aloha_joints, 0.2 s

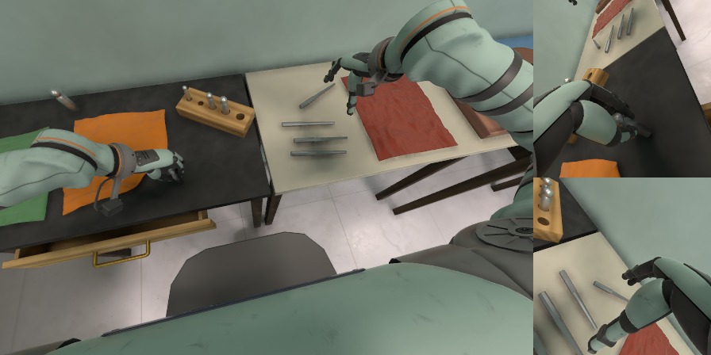R joints 36 73 -16 134 88 -97 78, 451 -259 945, 0 0 -100, 99 17 0, 81, tips 13 -10 103, 18 89 104, 3 90 105. L joints 50 73 -57 134 77 -56 28, 378 142 835, 0 0 -100, -47 88 0, 7, tips 13 -30 104, 21 -49 105, 5 -49 105. Torso joints 200. Base. Camera 149 -15 1295, 36 -12 -92, -21 -98 4
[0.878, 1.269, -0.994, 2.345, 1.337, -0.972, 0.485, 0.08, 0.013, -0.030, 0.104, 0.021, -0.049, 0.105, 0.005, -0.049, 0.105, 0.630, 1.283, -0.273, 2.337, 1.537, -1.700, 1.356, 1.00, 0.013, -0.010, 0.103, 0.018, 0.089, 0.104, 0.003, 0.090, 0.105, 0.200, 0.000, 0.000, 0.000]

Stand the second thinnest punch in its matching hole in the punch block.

[0.958, 1.288, -0.976, 2.351, 1.439, -1.009, 0.500, 0.00, 0.015, -0.043, 0.099, 0.019, -0.042, 0.103, 0.005, -0.042, 0.102, 0.629, 1.282, -0.273, 2.336, 1.537, -1.699, 1.355, 1.00, 0.013, -0.010, 0.103, 0.018, 0.089, 0.104, 0.003, 0.090, 0.105, 0.200, 0.000, 0.000, 0.000]
